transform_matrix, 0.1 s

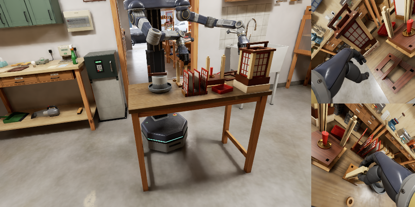R 350 70 970, 2 0 -100, 97 -26 2, 16, tips 15 29 124, 24 59 126, 6 61 125, -9 40 63, -21 39 57. L 480 512 1002, 0 0 -100, -91 41 0, 33, tips 14 -22 124, 24 -71 126, 6 -71 126, -10 -40 66, -21 -39 59. Base. Camera 1555 -679 1303, -84 32 -43, 39 92 -8
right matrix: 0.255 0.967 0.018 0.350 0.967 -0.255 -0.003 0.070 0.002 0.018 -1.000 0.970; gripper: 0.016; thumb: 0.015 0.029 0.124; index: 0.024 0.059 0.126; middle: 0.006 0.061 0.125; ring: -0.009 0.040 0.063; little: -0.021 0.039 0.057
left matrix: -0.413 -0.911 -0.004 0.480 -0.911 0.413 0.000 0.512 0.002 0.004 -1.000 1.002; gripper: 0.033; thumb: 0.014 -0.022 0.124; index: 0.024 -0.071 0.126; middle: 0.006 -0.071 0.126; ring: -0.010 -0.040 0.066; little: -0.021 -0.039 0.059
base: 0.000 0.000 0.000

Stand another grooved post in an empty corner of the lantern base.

right matrix: 0.255 0.967 0.018 0.349 0.967 -0.255 -0.003 0.070 0.001 0.018 -1.000 0.973; gripper: 0.002; thumb: 0.017 0.050 0.118; index: 0.022 0.047 0.122; middle: 0.006 0.053 0.121; ring: -0.009 0.040 0.061; little: -0.020 0.039 0.054
left matrix: -0.413 -0.911 -0.004 0.479 -0.911 0.413 0.001 0.512 0.001 0.004 -1.000 1.002; thumb: 0.015 -0.023 0.124; little: -0.022 -0.039 0.058
